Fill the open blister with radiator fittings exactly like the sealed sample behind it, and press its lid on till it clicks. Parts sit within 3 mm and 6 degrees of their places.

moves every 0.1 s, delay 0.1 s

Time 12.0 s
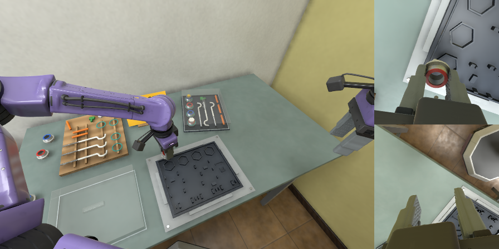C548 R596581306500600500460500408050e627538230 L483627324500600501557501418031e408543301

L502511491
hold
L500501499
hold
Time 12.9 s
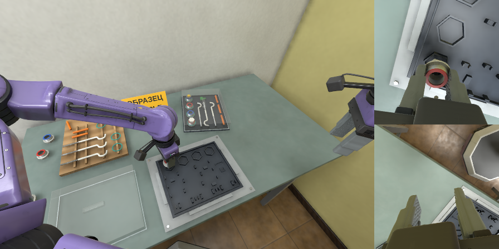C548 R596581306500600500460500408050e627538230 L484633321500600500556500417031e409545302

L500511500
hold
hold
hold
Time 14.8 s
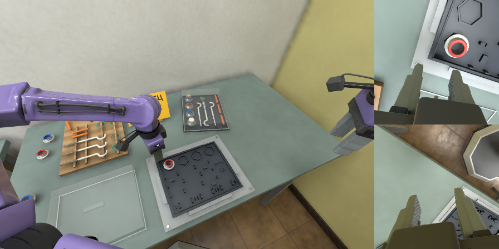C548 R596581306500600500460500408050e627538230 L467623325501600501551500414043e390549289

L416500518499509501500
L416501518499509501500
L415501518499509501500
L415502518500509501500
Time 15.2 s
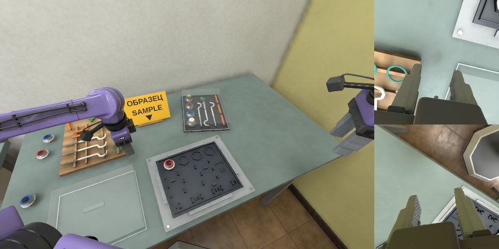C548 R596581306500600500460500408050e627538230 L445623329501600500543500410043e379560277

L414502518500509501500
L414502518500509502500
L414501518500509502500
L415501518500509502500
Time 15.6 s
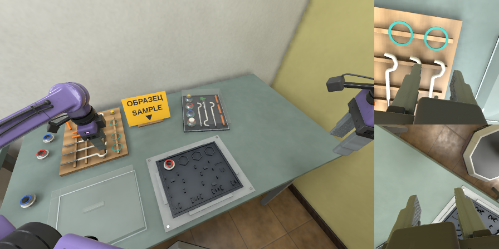C548 R596581306500600500460500408050e627538230 L418623335502600501534500406043e373574264

L415501518500509501500
L414501518500509501500
L414501518500509501500
L414501518500509501500
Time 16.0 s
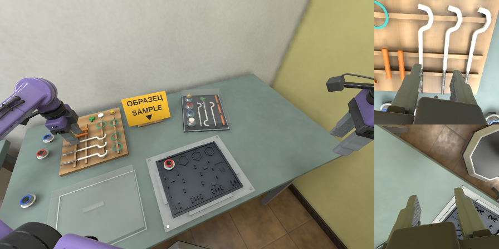C548 R596581306500600500460500408050e627538230 L391623341501600500524500403043e372579259

L414501519500509502500
L415501519500509502500
L418505518500508501500
L425510516501507501500
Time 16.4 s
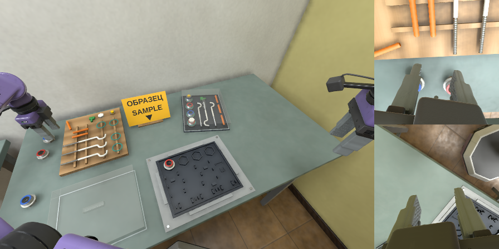C548 R596581306500600500460500408050e627538229 L365624347501600499514499401043e373574264

L442516512502505502500
L461518509502504503500
L479514505
L490508503
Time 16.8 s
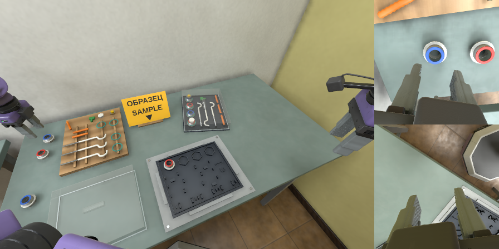C548 R596581306500600500460500408050e627538229 L345628350502600500508499400043e377565274

hold
hold
hold
hold
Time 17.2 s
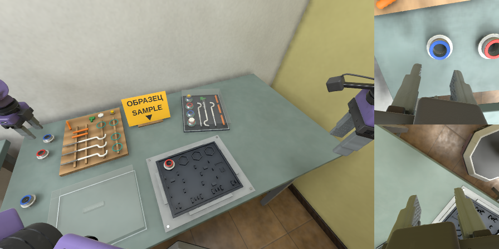C548 R596581306500600500460500408050e627538230 L342630351500600500507500400043e378565276

L507504500
L514508501
L519514501
L519519501
L514521500500500499500
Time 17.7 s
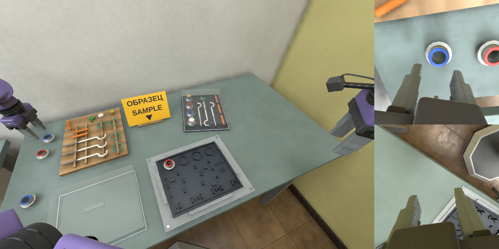C548 R596581306500600500460500408050e627538230 L346632351500600500507500400043e377566274

L507519500
L503513500
hold
hold
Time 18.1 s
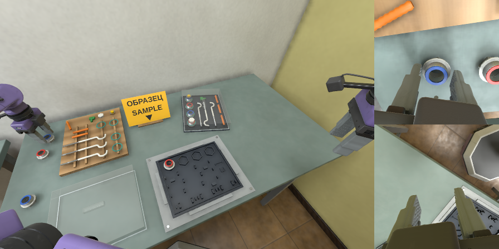C548 R596581306500600500460500408050e627538229 L349638351500600500507500400043e377567274

hold
hold
L500500500500500500480
hold
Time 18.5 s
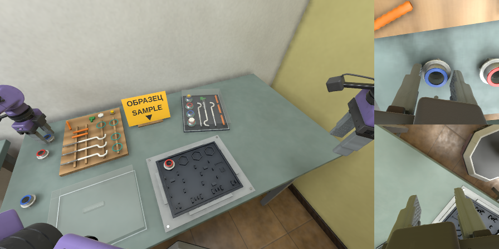C548 R596581306500600500460500408050e627538230 L349639352500600500507500400038e377567274

hold
hold
L500493500
L501480500
L511467499
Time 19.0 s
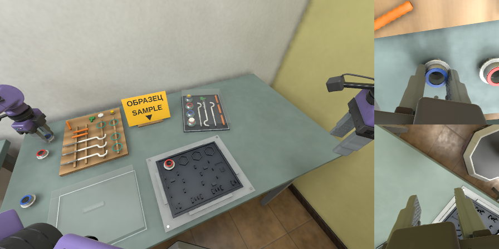C548 R596581306500600500460500408050e627538229 L349638351500600500507500400031e377567274

L527459497500501500500
L548462495500502500500
L565473494
L577485493499503500500
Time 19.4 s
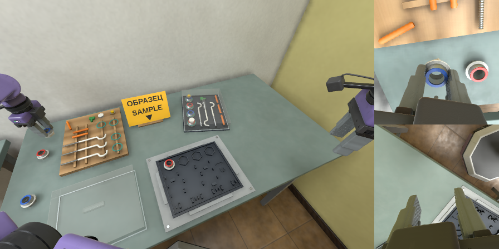C548 R596581306500600500460500408050e627538230 L358627351500600501506501400031e375568269

L584493492499503500500
L587497492499504499500
L588498491500504499500
L588499491
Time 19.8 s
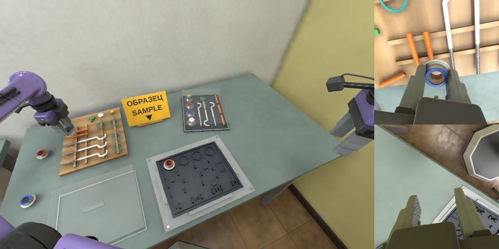C548 R596581306500600500460500408050e627538229 L384624349499600500502500400031e374572265

L589500490500503499500
L589501490500503499500e511475524
L589501490499504499500
L589501490499504499500
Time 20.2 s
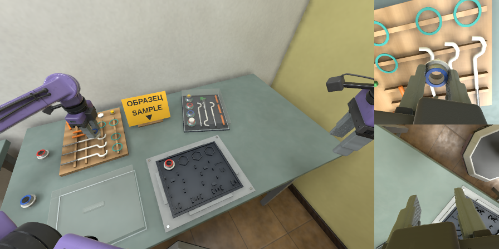C548 R596581306500600500460500408050e627538230 L411624347499600501499501400031e375567270

L589500491500504499500
L589500491500503499500
L589500491500503499500e541464542
L589501490500503499500e547469543
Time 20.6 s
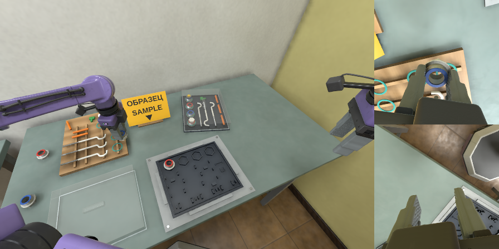C548 R596581306500600500460500408050e627538230 L439624345499600501495501400031e383555281

L589501490500504499500e552473542
L589501490e558476540
L589500490500504499500e563479537
L589501490e567485534
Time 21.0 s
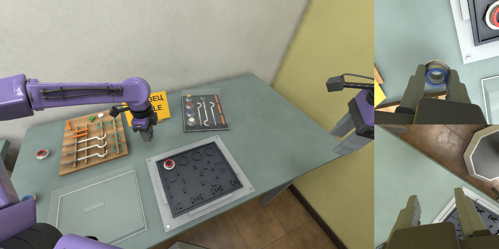C548 R596581306500600500460500408050e627538229 L467624342499600501492501400031e399545295

L590501490499504499500e570489530
L590501490e572494526
L590500490500504498500e574498521
L587504490e574503516
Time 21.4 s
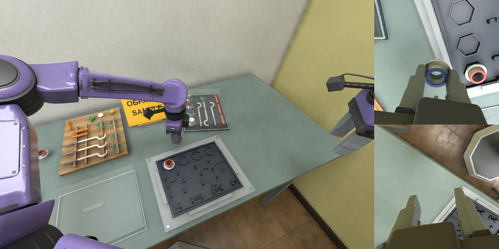C548 R596581306500600500460500408050e627538229 L494624340499600500488500401031e421540305

L583510490500503499500e572510512
L569517492500503499500
L549522494
L528521496
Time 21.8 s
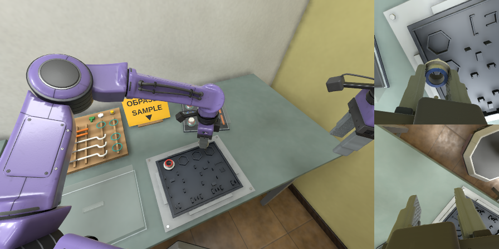C548 R595581306500600500460500408050e627538230 L519627338499600500485500401031e443542310

L513514498
hold
hold
hold
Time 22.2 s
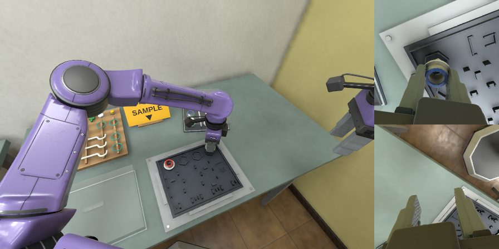C548 R596581306500600500460500408050e627538229 L524631338500600500484500401031e450546311

hold
L500506500
L499512500
L499516500
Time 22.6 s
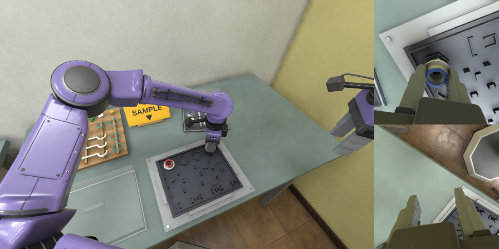C548 R596581306500600500460500408050e627538230 L524632338500600500484500401031e450546311

L499516500
L500511500
hold
hold
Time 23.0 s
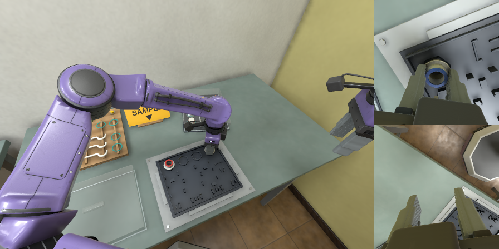C548 R596581306500600500460500408050e627538229 L524637338500600500484500401031e451548312

hold
L500501500500500500510
L500501500500500500508
hold
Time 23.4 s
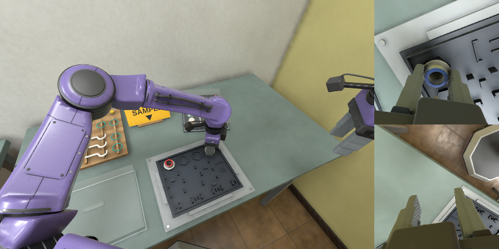C548 R596581306500600500460500408050e627538230 L524637338500600500484500401041e451548312

hold
L499493500
L499481500
L492469502e487486496
L480461505500501500500e475483495
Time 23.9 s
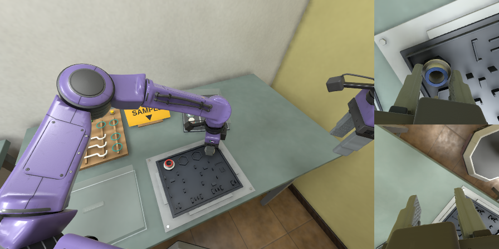C548 R596581306500600500460500408050e627538229 L524635338500600500484500401039e451547312

L462464510500503500500e460484495
L444473516500505500500e447488494
L430485519499506500515e439495493
L422494521499506500500e435502491
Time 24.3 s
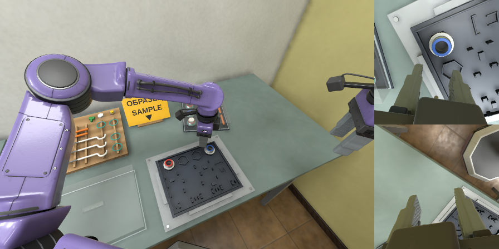C548 R596581306500600500460500408050e627538230 L514624340500600501482501402039e440542310

L419498522499507501500e435507488
L419500522500507501500e437510485
L418500522500507501500e440513482
L418501522500507501500e444515479
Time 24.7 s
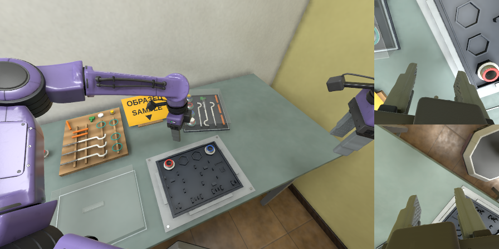C548 R596581306500600500460500408050e627538229 L490622347501600500475501403054e420543307

L418501522500506501500e448516477
L418501522500507501500e453518476
L418500522500507501500e458518476
L418501522500507501500e463518476
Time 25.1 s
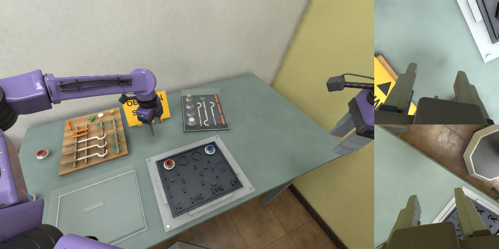C548 R596581306500600500460500408050e627538229 L464622354501600501468501405054e402548299

L418501522499506501500e468517477
L418501522499506500500e473517479
L417501522500506501500e477516481
L418502522500507501500e482516485
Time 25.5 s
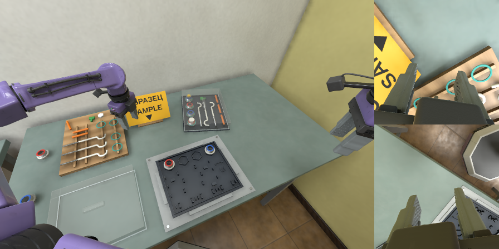C548 R596581306500600500460500408050e627538230 L439622361501600500461500408054e392554292

L420504521500507501500
L423508520500506501500
L435513517500505501500
L454518512
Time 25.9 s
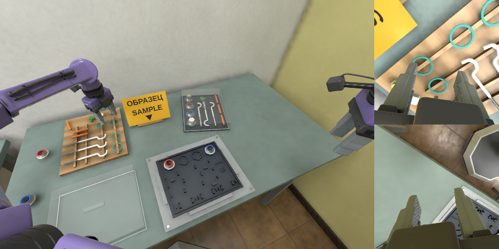C548 R596581306500600500460500408050e627538230 L413623367501600500454500411054e387558288

L473517507
hold
L495505501501501500500
hold
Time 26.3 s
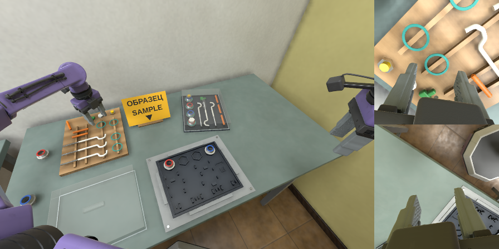C548 R596581306500600500460500408050e627538229 L402628370500600500452500412054e387560288

hold
hold
L500509501
L500518501
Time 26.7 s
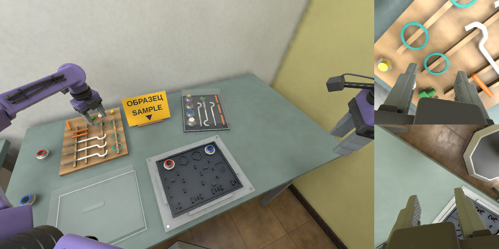C548 R596581306500600500460500408050e627538230 L401629370500600500451501413054e386561288

L500525500499500501500
L500525500
L500518499
hold
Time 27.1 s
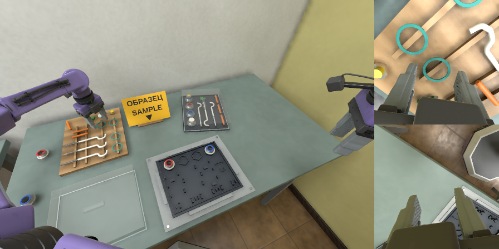C548 R596581306500600500460500408050e627538229 L401635370500600500451500413054e387562290

hold
hold
L500500500
hold
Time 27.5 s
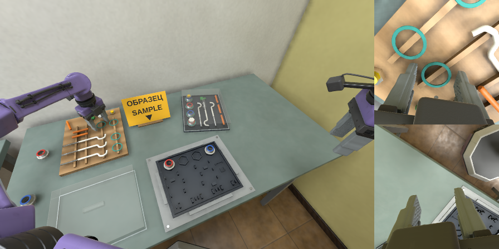C548 R596581306500600500460500408050e627538230 L401637370500600500451499413054e387563290

L500500501500500500482
hold
hold
hold
L500494499
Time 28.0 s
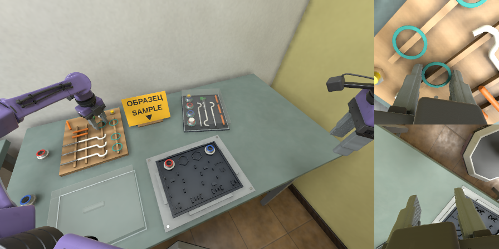C548 R596581306500600500460500408050e627538230 L401637370500600500451499413041e388563290

L501484499500500500494
L511475493
L528473483
L546477472e489495484
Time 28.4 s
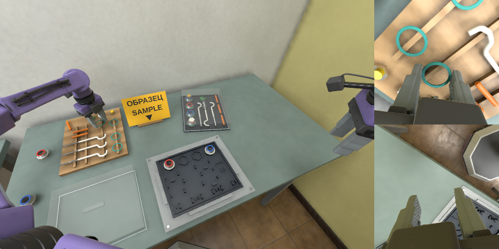C548 R596581306500600500460500408050e627538229 L403633369500600500451500413041e387561289

L560485463e490498486
L569493457
L574497455
L575500453
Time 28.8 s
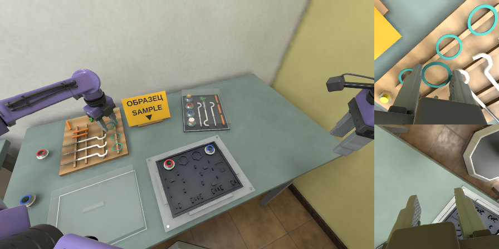C548 R596581306500600500460500408050e627538230 L421628359499600500451500413041e384560285

L576500453
L576500453500500499500e512488512
L576500452e519485518
L576500452e524483522
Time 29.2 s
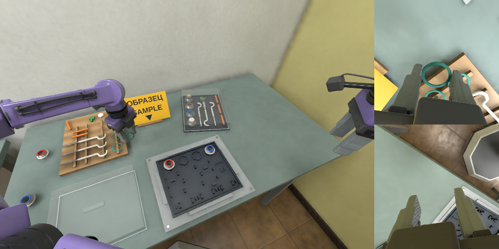C548 R596581306500600500460500408050e627538230 L445628344499600501451500413041e386557286

L577500452e532480527
L575503453
L573507455
L562512461
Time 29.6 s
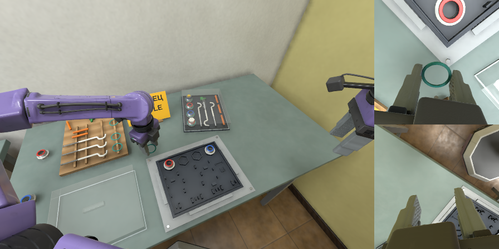C548 R596581306500600500460500408050e627538230 L469628330499600501451500413041e395551294

L545516471
L527516482
L513512491
hold
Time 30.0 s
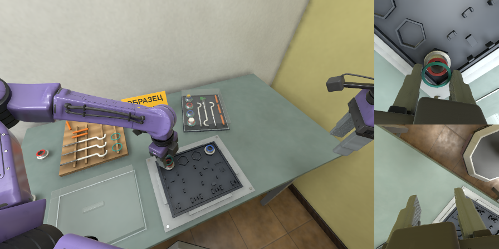C548 R595581306500600500460500408050e627538230 L483632321499600500451500413041e407546302

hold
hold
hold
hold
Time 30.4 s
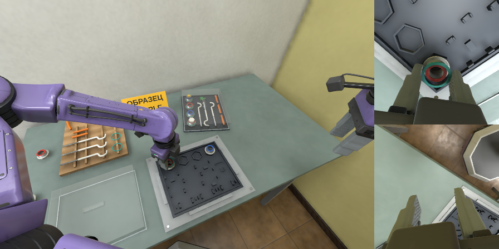C548 R596581306500600500460500408050e627538230 L484633321500600500451500413040e408547303

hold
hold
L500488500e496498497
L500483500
